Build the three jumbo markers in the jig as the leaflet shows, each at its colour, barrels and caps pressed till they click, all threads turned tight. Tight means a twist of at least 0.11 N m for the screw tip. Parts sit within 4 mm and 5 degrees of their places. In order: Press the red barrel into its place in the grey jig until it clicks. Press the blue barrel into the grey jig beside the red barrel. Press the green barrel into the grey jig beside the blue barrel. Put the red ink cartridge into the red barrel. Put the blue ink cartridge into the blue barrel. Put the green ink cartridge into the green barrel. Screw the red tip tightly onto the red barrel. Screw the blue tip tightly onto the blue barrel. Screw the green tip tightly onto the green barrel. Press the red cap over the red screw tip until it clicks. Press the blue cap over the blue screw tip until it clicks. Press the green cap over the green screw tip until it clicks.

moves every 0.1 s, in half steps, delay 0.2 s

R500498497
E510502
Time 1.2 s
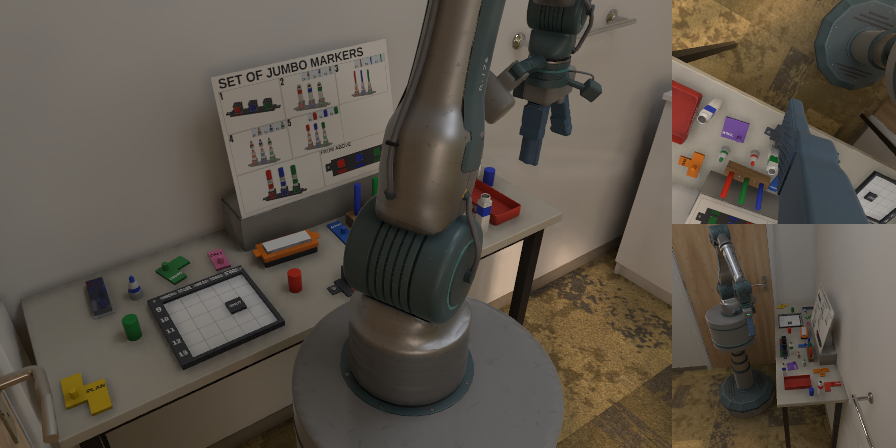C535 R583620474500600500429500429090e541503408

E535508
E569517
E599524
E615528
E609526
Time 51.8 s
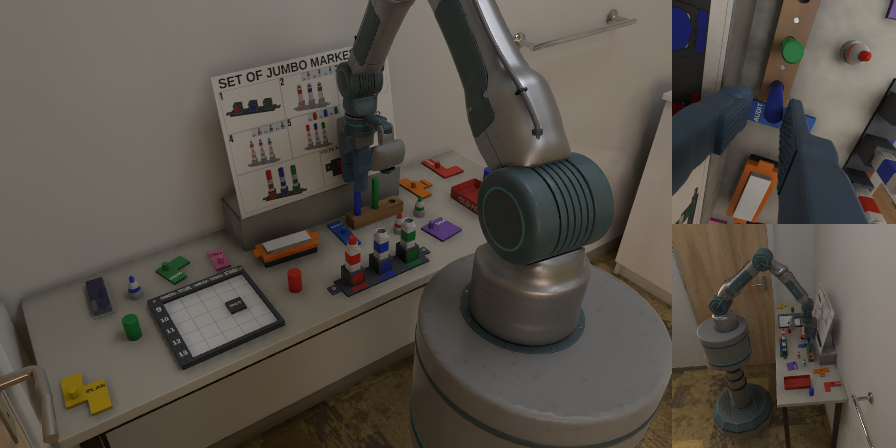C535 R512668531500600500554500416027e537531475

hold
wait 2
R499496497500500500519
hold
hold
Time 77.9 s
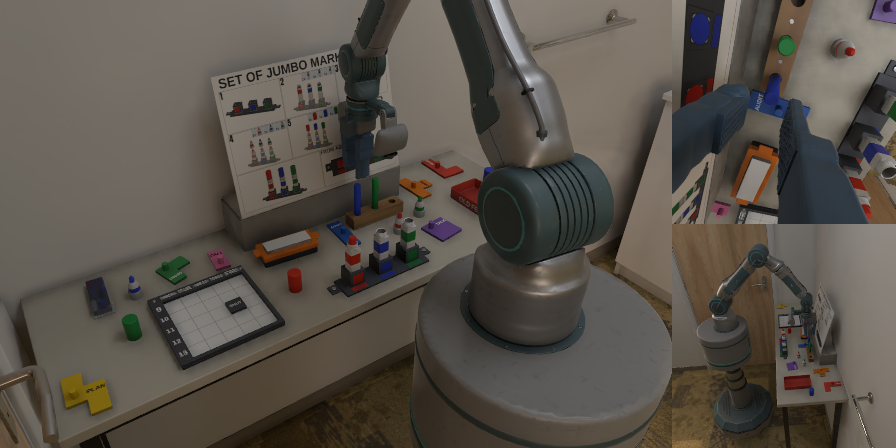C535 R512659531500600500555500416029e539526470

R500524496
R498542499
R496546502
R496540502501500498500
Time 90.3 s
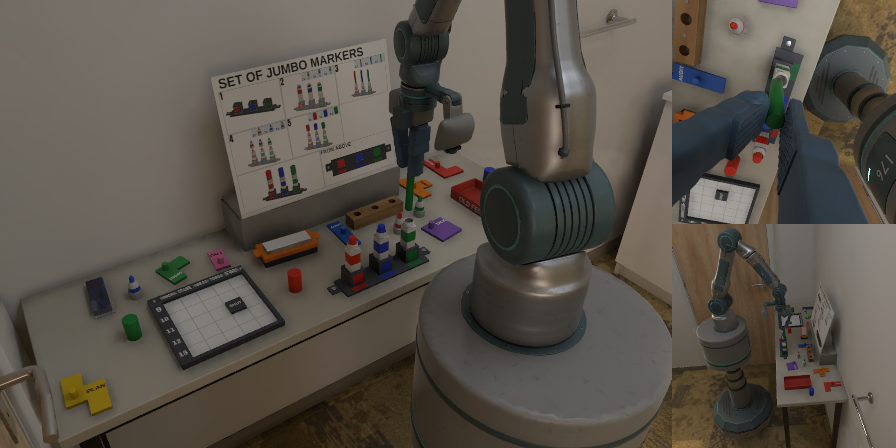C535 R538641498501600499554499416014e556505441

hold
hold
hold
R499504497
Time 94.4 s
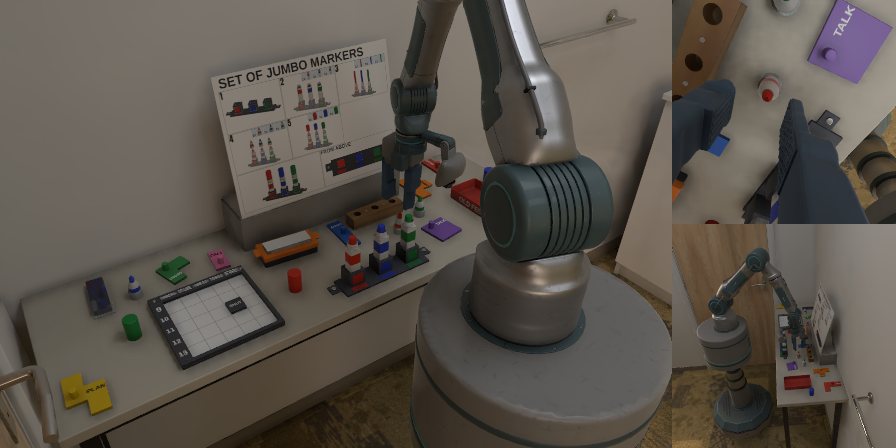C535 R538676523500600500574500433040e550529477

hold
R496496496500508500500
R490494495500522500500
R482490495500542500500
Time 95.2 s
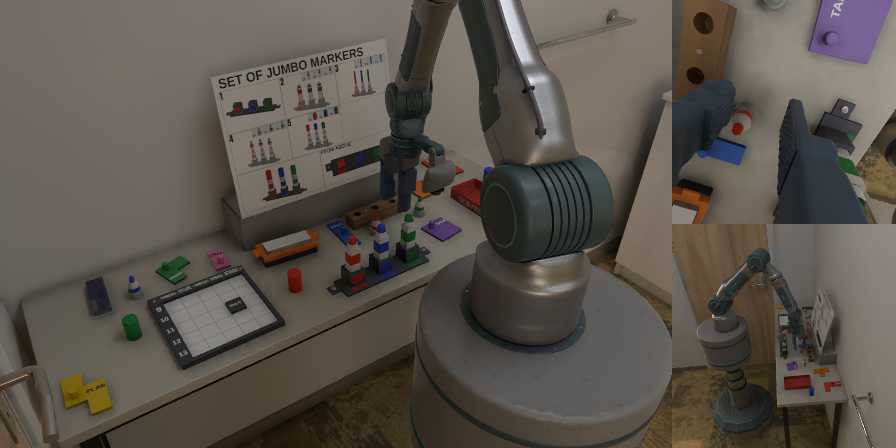C535 R533675522500600500548500412040e547528475

R459482491498594501500
R461482492498592500500
R461484493500588500500
R469504491500570500500
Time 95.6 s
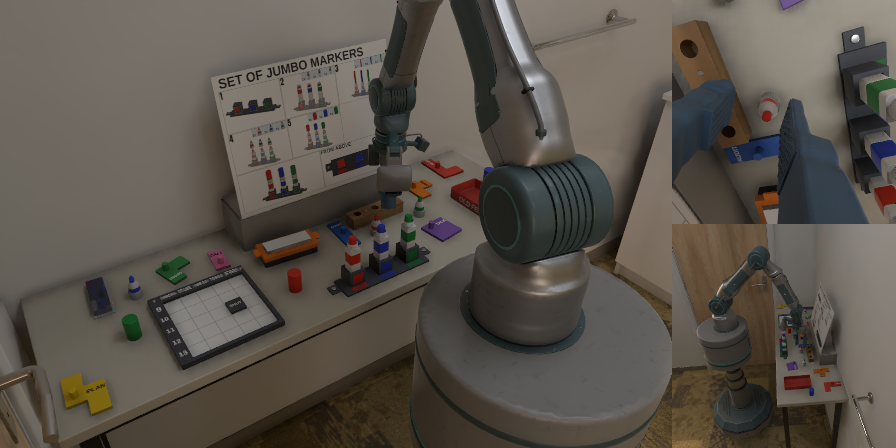C535 R525672521500600499485499401040e542527473

R480524493501546502500
R491530496500522500500
R498520497
hold
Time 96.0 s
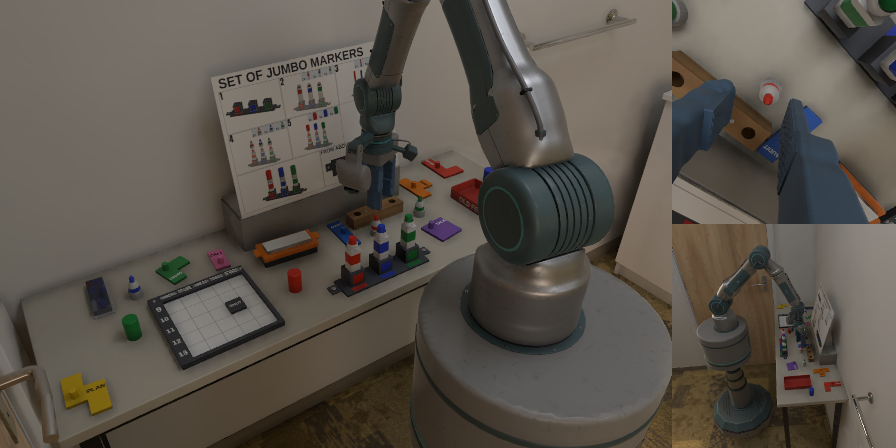C535 R520674520500600499445500417040e539530474

R501500497501500502500
hold
hold
R496508498
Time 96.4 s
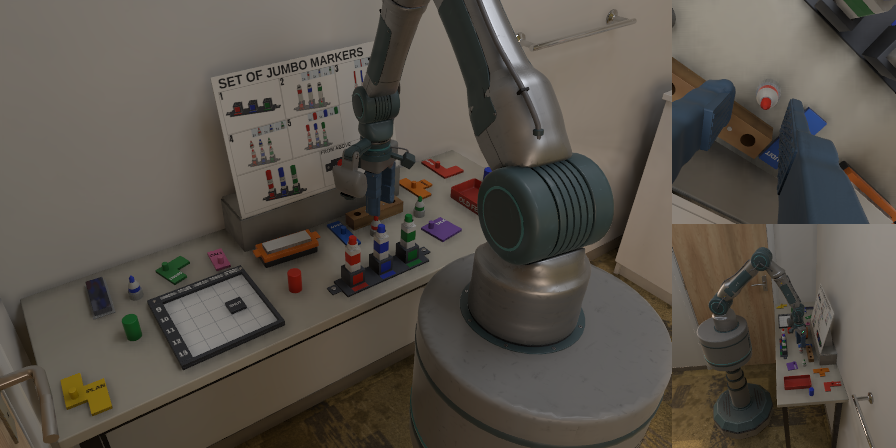C535 R520676519500600499443500418040e539530475

R492522498
R492540498
R497552499
R503558501
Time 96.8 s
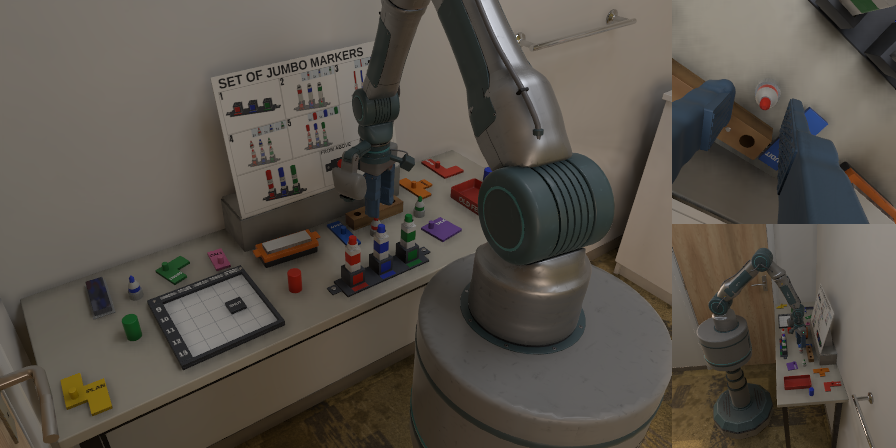C535 R518679520500600499443499418040e537534477

R504554502
R501538502
R502522499
R501508497
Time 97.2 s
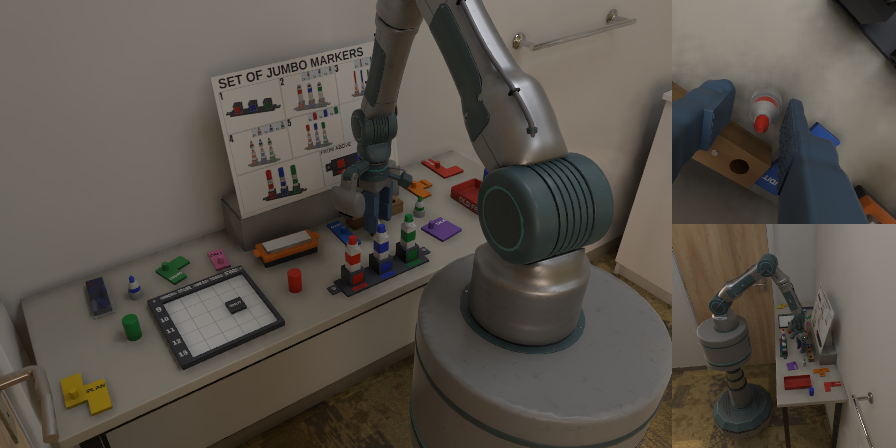C535 R519691520500600499443499418040e535542483

hold
hold
R501498497500500500481
hold
hold
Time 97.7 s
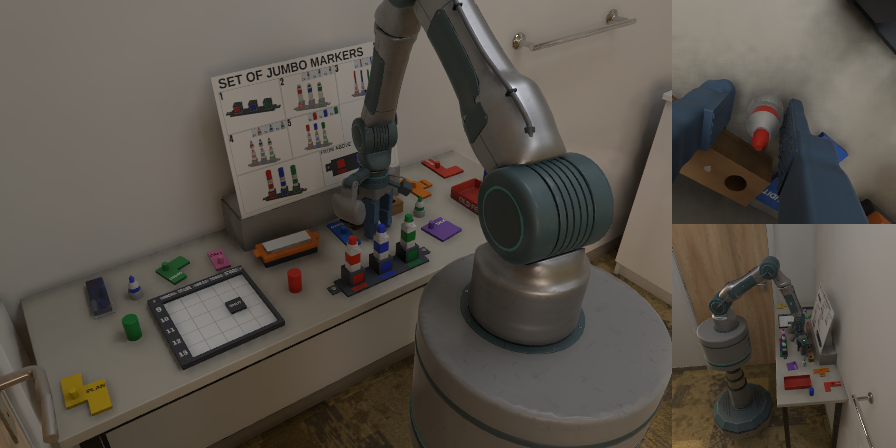C535 R519693521500600499443500417040e535543483

hold
hold
hold
R499496498502500499493
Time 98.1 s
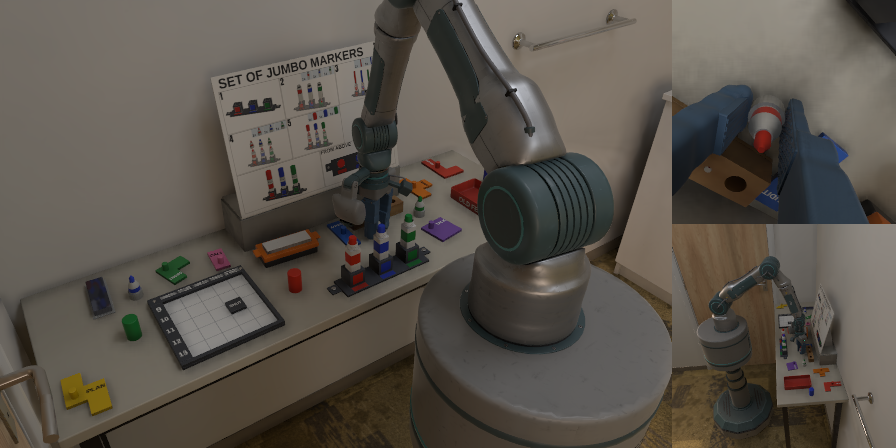C535 R519693520500600499443499418027e535543484

R499496498502500499504
hold
R501498497
hold
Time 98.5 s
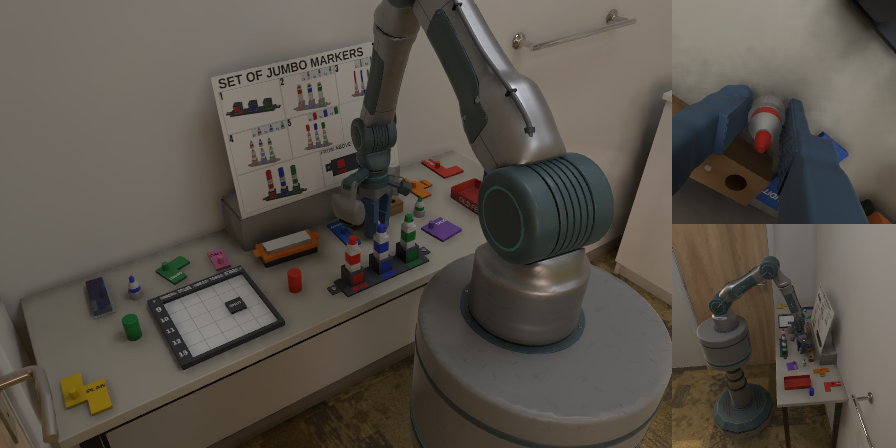C535 R519693521501600500443500418027e535543483

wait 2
R501484497
R501466497500498500500
R498438494500492500500
R498416487500480500500
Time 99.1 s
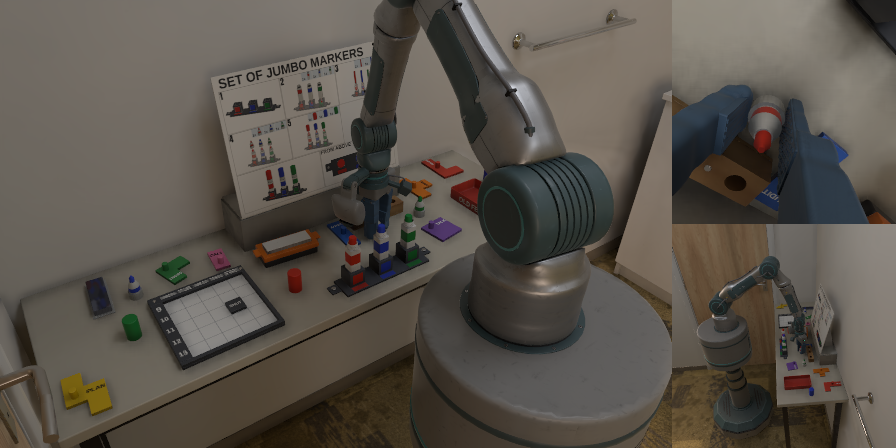C535 R519692521500600500444500417027e535541482

R493410471500452500500
R490420452498424501500
R488442442497406499500
R487458441498400499500
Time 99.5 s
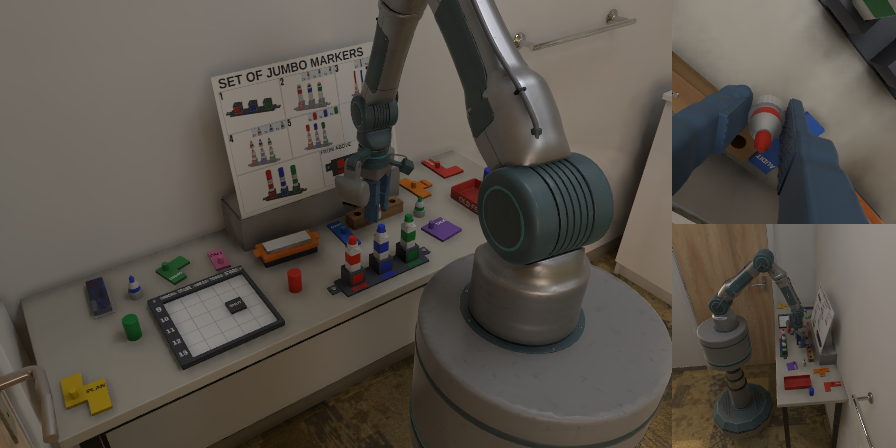C535 R518676517500600500464500407027e538528472

R487470439498398498500
R488470439500398500500
R488468439500398500500
R488468440500398500500
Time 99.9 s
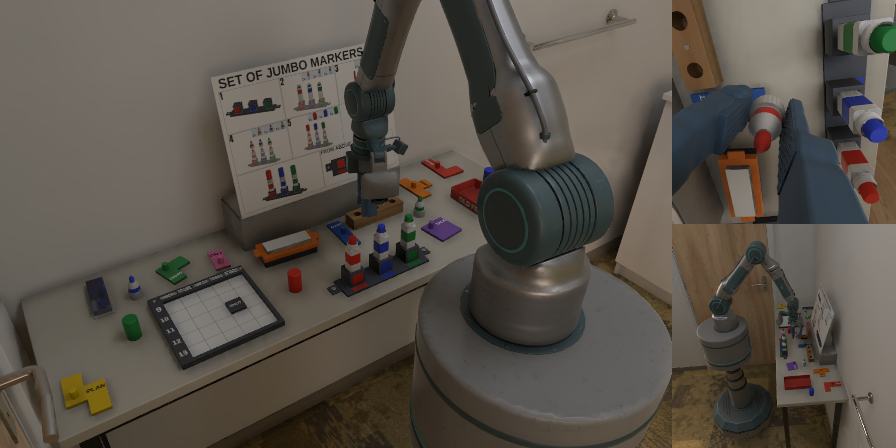C535 R515668505501600500533499406027e537520462

R488470440498398499500
R487470439497398500500
R488468440498400501500
R489472441498402501500
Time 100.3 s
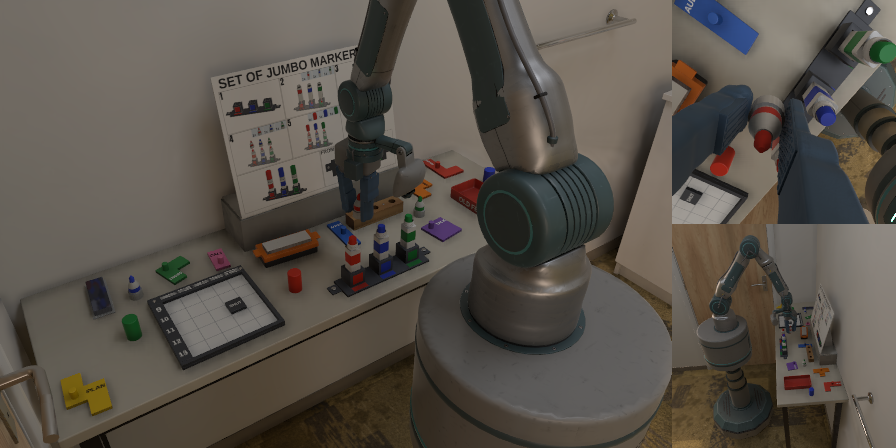C535 R513662493501600500587499451027e537514453

R492492452500420500500
R493514464498440500500
R495524482498468500500
R499520494
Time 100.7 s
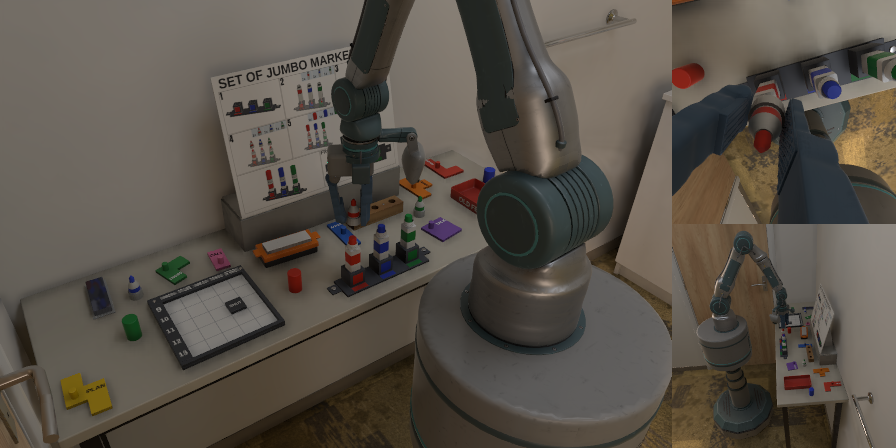C535 R511659483501600500599499511027e537511447

R502510498
hold
hold
hold
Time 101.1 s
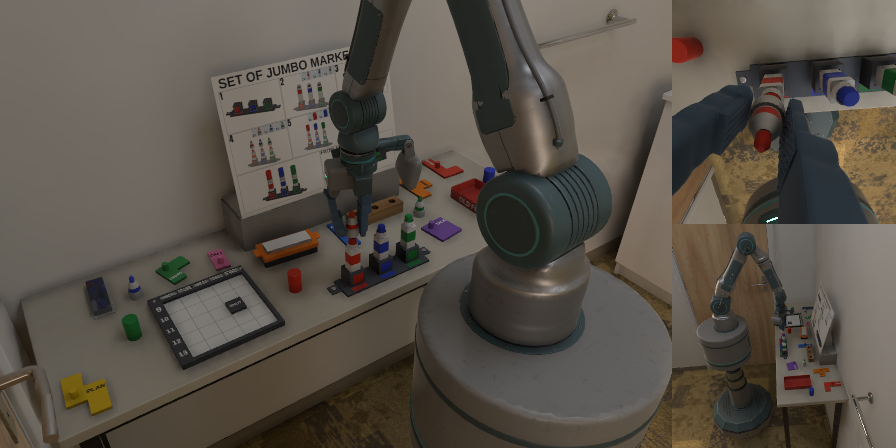C535 R510663482501600499598499520027e535513449

R500498498
hold
R500500498
R500504498502500500500
R500508498
R502510498
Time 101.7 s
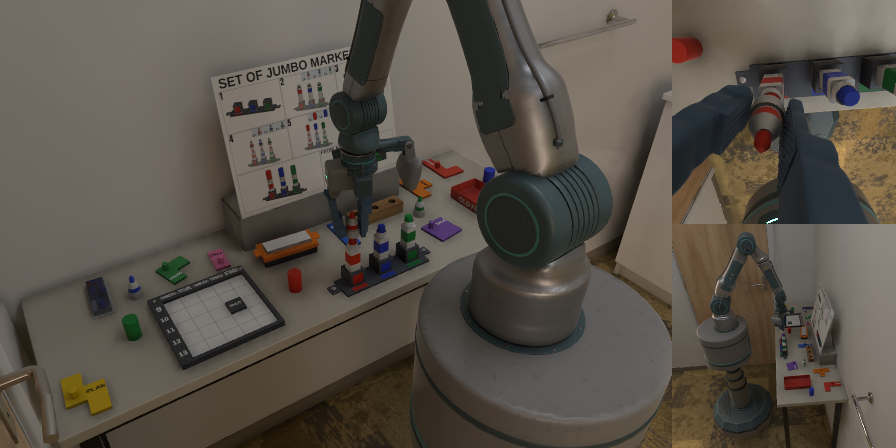C535 R510663482501600500598499520027e535513449

R502510498
R502510498
R500508498
R500508498
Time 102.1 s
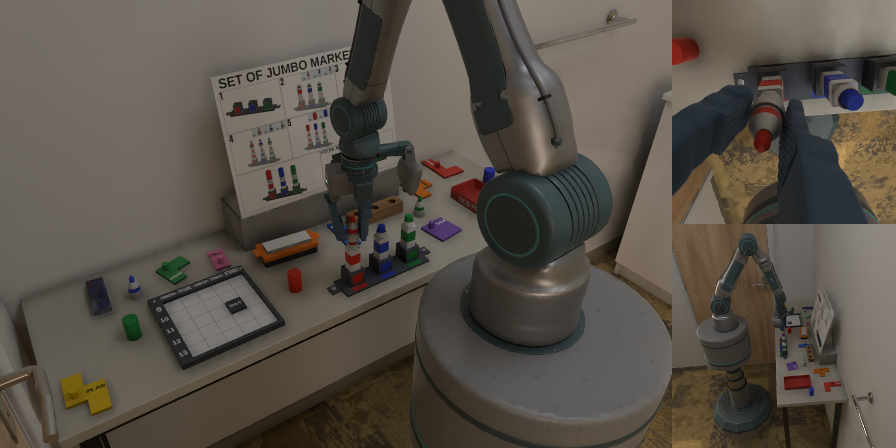C535 R511666482501600500598499520027e534515451

R500506498
R500506498
R500504498
R500506498
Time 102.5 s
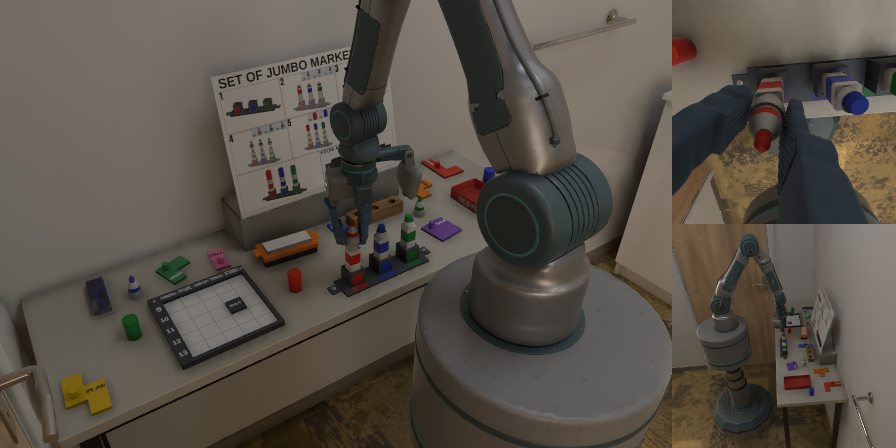C535 R510668481501600500598499520027e533516452

R500506498
R500504498
hold
R500498498
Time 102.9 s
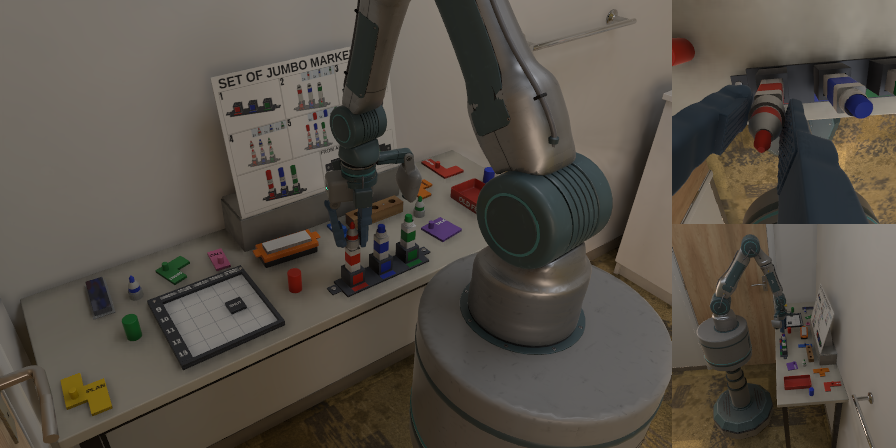C535 R511669481501600500598499520027e532517453

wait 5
R501498494500524500500
R502498492500552500500
R500498488500582500500
R498500486500600500500
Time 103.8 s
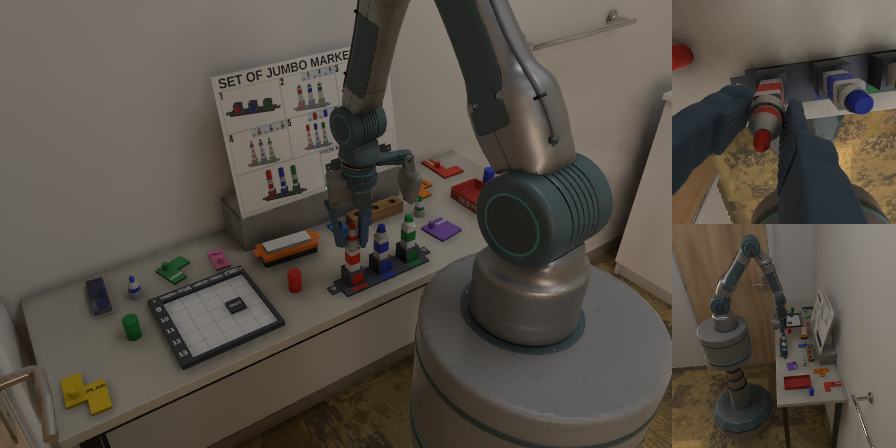C535 R511669481501600500600499503027e532517453

R496500486500610500500
R493500485498614501500
R490500487497616499500
R488500489497618500500
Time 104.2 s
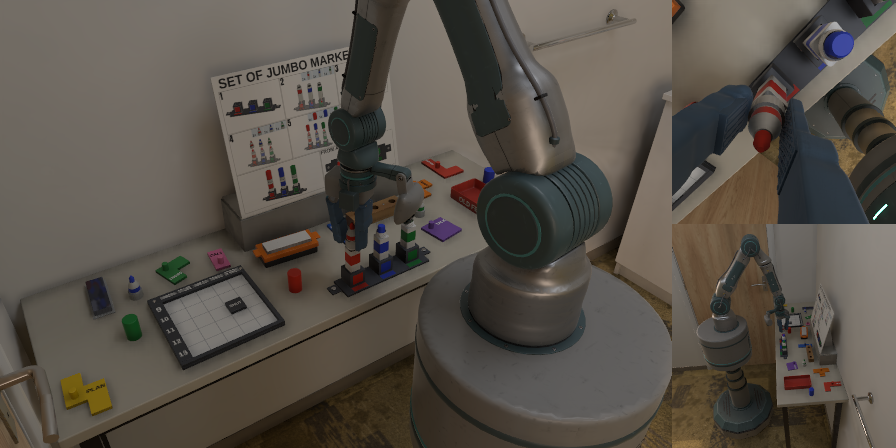C535 R510669479501600500576499435027e531516452

R488500493500616500500
R487500496500616500500
R486500499498616500500
R486500501498618500500
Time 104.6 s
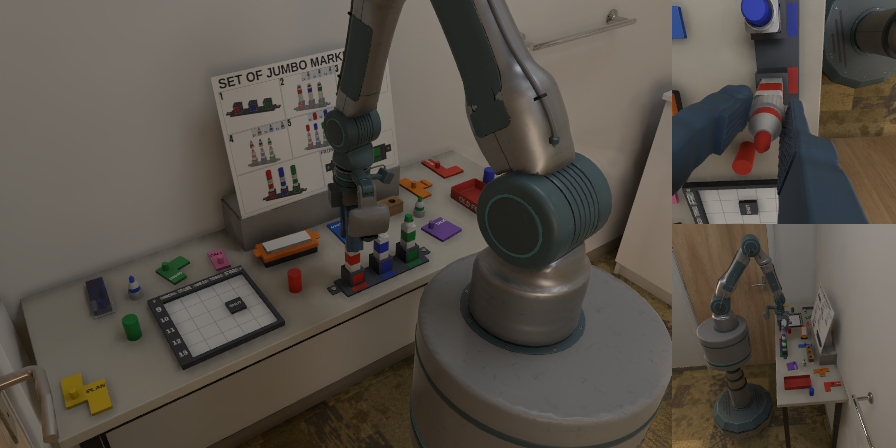C535 R507669477501600499504499400027e530517451

R488498504500618500500
R489498504500616500500
R491498508500616500500
R493500510500616500500
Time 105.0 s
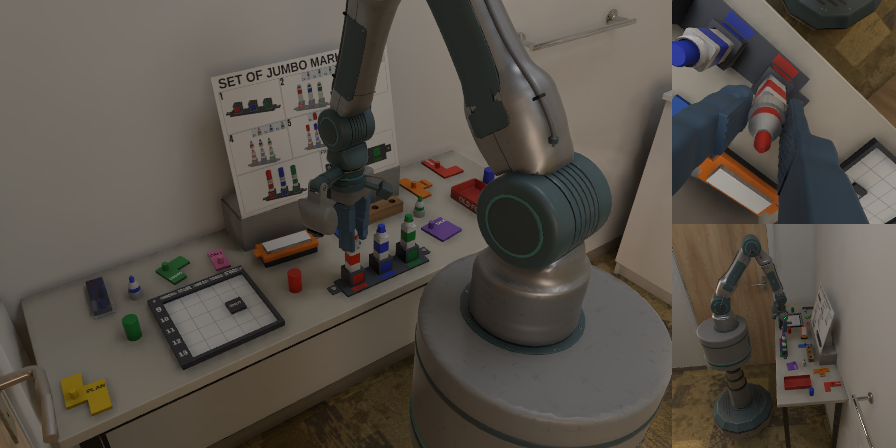C535 R505669478501600498430499429027e529517452

R495500511502618501500
R499500513501618503500
R502500513500616502500
R504500512500616500500
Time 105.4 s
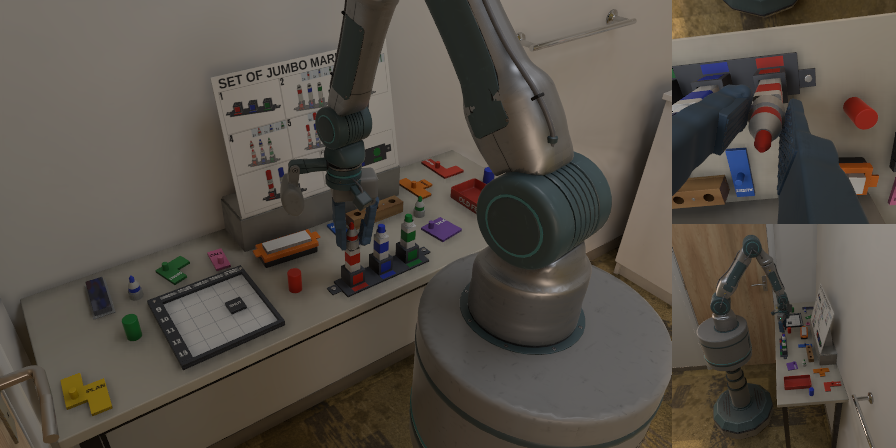C535 R504669481499600499400499503027e529518453

R507500511502616500500
R509500509502616499500
R512500506500608500500
R510500504500596500500
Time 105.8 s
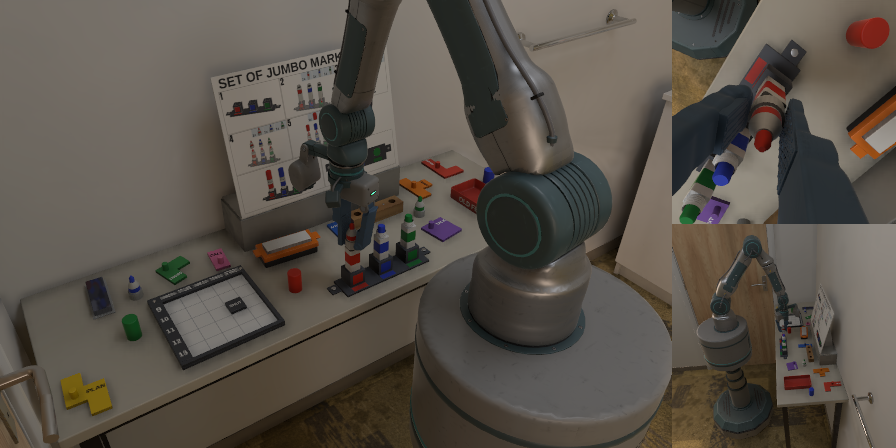C535 R505669483499600499434500575027e530518454

R509500501501574498500
R507500498501554498510
R504498499500530500509
hold
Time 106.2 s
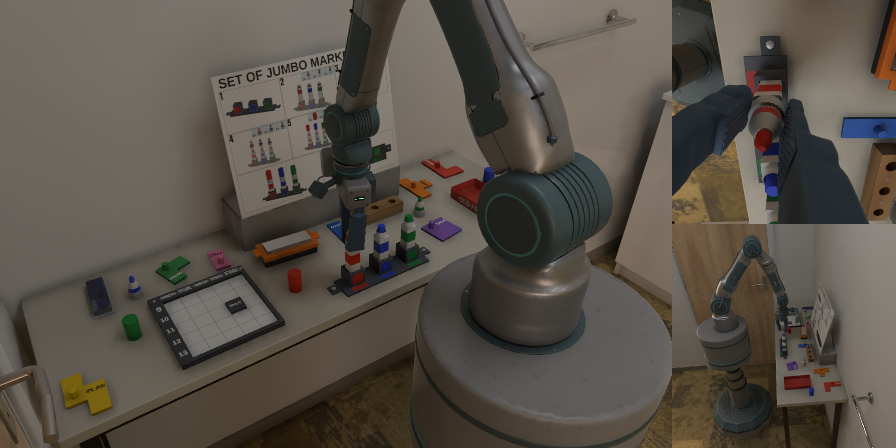C535 R506669484499600500483500599027e530518454

hold
hold
hold
R496498500500474498500
R492498501500446498500
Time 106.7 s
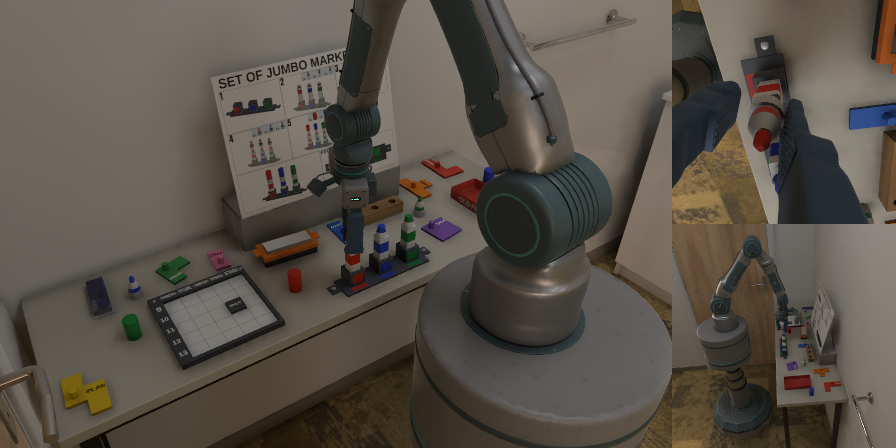C535 R507669484499600500488500599036e531518454

R488498498500418498500
R488496492500400500500
R488496488500388500500
R491496486502386501500
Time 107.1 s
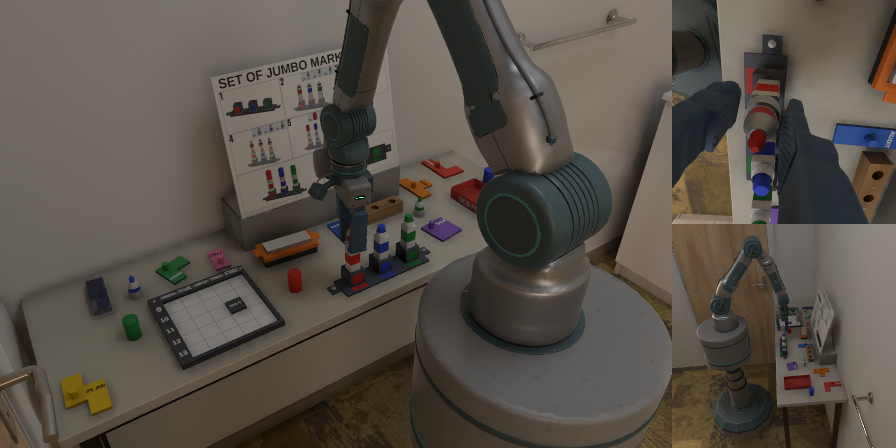C535 R505669484500600500449500586036e529518454

R494498481500384500500
R498496480500384500500
R500496481500384500500
R502498482500384500500
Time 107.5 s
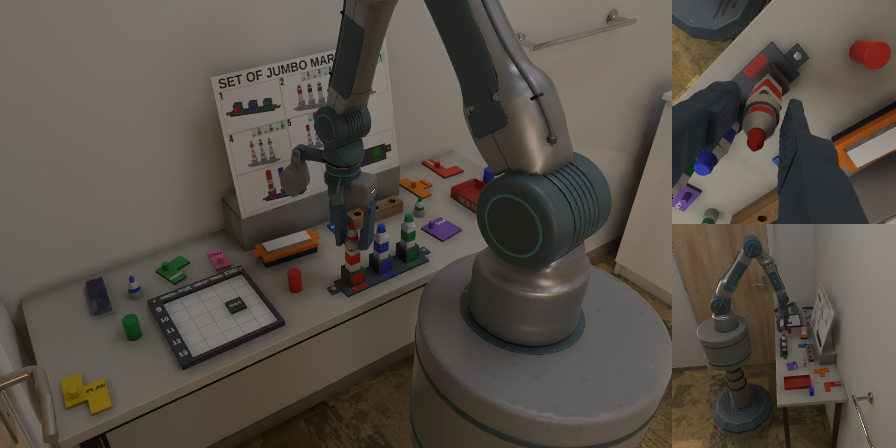C535 R503669481500600500403500523036e528518452

R505498482500382500500
R509498484499382502500
R514498487499384502500
R517498488500384500500
